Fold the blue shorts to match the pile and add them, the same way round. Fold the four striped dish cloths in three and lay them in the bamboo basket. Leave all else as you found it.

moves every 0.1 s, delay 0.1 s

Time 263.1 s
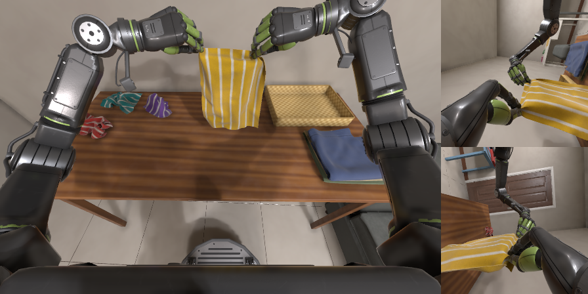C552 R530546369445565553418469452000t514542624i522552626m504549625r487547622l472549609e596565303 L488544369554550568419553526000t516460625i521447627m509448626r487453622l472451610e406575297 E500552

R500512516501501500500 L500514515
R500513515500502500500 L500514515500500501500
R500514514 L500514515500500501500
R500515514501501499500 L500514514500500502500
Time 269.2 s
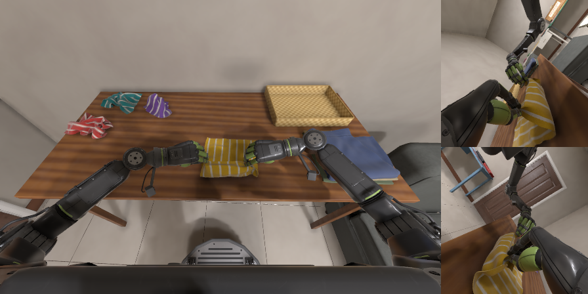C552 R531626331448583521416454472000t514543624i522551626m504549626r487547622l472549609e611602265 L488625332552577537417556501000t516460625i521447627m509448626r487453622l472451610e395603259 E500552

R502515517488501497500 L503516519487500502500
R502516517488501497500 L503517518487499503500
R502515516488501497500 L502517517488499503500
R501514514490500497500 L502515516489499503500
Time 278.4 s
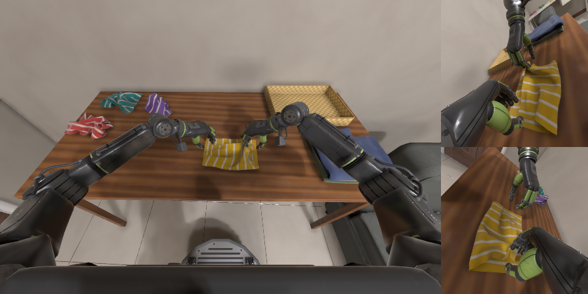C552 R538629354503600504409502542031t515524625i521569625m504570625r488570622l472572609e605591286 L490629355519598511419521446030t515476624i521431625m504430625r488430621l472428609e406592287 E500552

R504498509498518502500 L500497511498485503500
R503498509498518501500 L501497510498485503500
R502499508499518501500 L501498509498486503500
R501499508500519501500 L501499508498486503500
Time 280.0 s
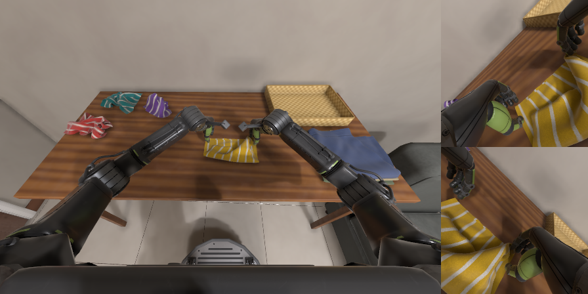C552 R541635368500600501489499599031t515524624i521569625m504570625r488570622l472572609e595599286 L491634370500600500482500402030t515476624i521431625m504430625r488430621l472428609e428596296 E500552

L500499499
hold
R500499499
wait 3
L500498499500502500500t500498500i500502500m500501500r500502500l500502500
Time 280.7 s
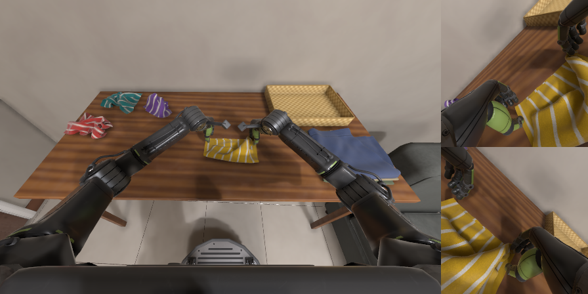C552 R541635368500600501490499600031t515524624i521569625m504570625r488570622l472572609e595599286 L491635370500600500482500402030t515476624i521431625m504430625r488430621l472428609e428596296 E500552

L501497499500505500500t501487497i500507498m500503499
L502496499501510500500t500495499i500503499m500502499
L503496499501515500500t501486497i500507499m500504499
L504497498500517500500t500501501i500499501m500500501
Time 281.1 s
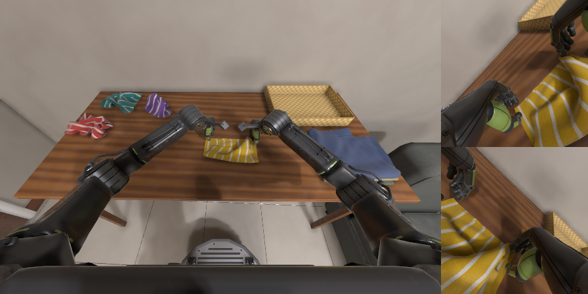C552 R541635368500600501490499600031t515524624i521569625m504570625r488570622l472572609e595599286 L492634370499600500471500404019t515468623i521436624m504433624r488432621l472430609e427596296 E500552

L504497499500518499500t501493499i500503500m500502500
L505497499500519499500t499510502i500495501m500499501
L505497499500518499500
L506498498500518500500t499509502e499491505
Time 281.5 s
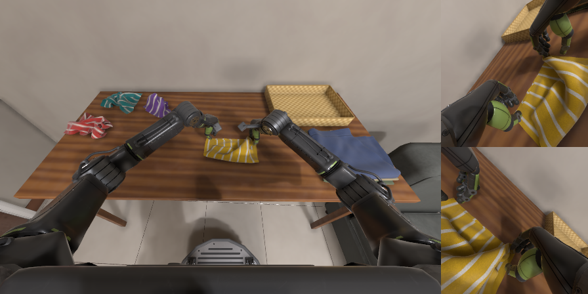C552 R541635368500600501490499600031t515524624i521569625m504570625r488570622l472572609e595599286 L494633370500600500446500416018t515468623i521435625m504434625r488432621l472430609e426593297 E500552

L505499498500518500500
L505498499500518499500
L505499498500518499500
L506499498501519500500
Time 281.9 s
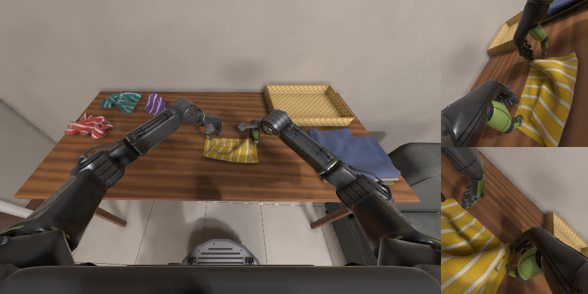C552 R541635368500600501490499600031t515524624i521569625m504570625r488570622l472572609e595599286 L496633369500600500426500433025t515474624i521433625m504433625r488432621l472430609e426590299 E500552

L506500498500519500500
L506502499500518500500
L506503499500518500500
L506504498500518500500
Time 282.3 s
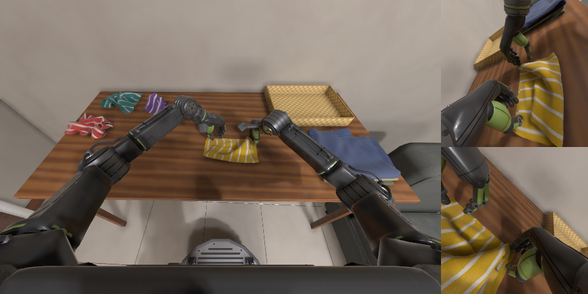C552 R541635368500600501490499600031t515524625i521569625m504570625r488570622l472572609e595599286 L499634369500600500410500456025t515474625i521433625m504433625r488432621l472430609e429589301 E500552

L506505498500518499500
L505506498501518500500
L505505498501517500500
L504503499500512500500
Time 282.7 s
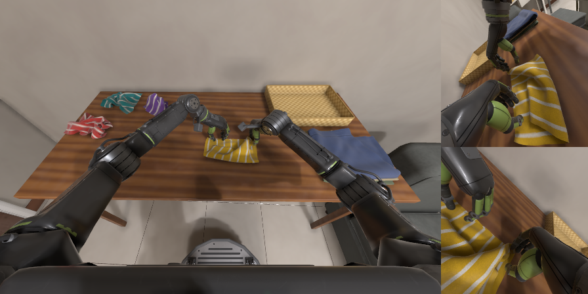C552 R541635368500600501490499600031t515524624i521569625m504570625r488570622l472572609e595599286 L502637369500600500402500482025t515474625i521433625m504433625r488432621l472430609e436587304 E500552

L502502499500508500500
hold
hold
L500499499
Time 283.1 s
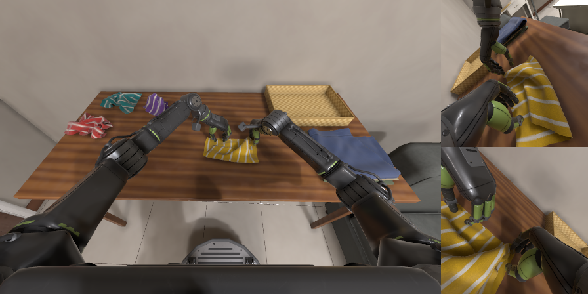C552 R541635367500600501490499600031t515524624i521569625m504570625r488570622l472572609e595599286 L503638369500600500400500492025t515474625i521433625m504433625r488432621l472430609e441586305 E500552

hold
L500500499
L499504499
L499508498
L499506498
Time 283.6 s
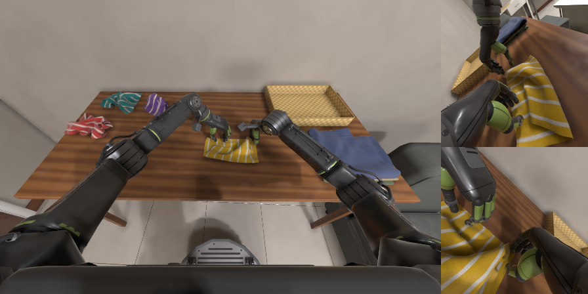C552 R541635368500600501490499600031t515524625i521569625m504570625r488570622l472572609e595599286 L503639369500600500400500492025t515474625i521433625m504433625r488432621l472430609e442586305 E500552

L500501499
hold
hold
hold
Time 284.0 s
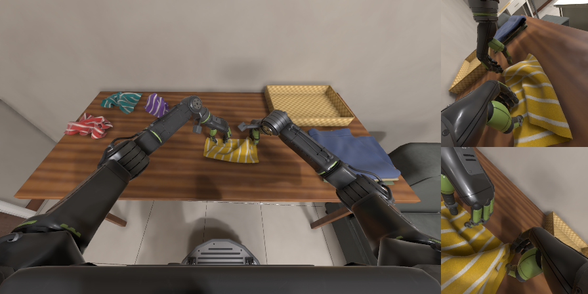C552 R541635368500600501490499600031t515524625i521569625m504570625r488570622l472572609e595599286 L503641369500600500400500492025t515474625i521433625m504433625r488432621l472430609e442587305 E500552

L499500499
L499502499
L499504498
L500504498
L499504499500501500500
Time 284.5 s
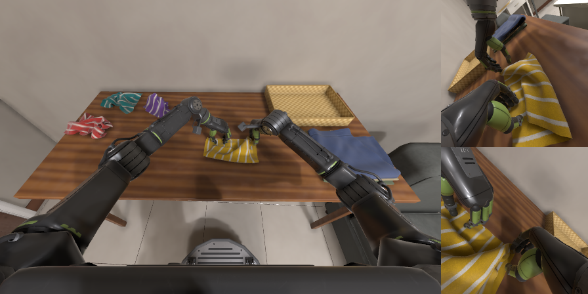C552 R541635367500600501490499600031t515524624i521569625m504570625r488570622l472572609e595599286 L503642369500600500400500492025t515474625i521433625m504433625r488432621l472430609e443587305 E500552

L499503499
L499502499
L499499499m500499500
hold
L499499499
